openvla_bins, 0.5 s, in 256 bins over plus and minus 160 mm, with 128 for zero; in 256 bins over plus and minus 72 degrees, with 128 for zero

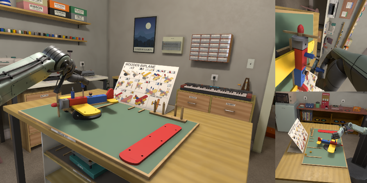R -255 -42 831, 53 32 79, -78 -19 60, 3, tips 22 39 129, 24 69 131, 8 53 80, -14 50 71. Base. Camera 332, 5 -97 -22

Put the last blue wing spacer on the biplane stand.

127 135 131 126 128 126 0 128 128 128 128 128 128 128 128 128 128 128 128 128 128 128
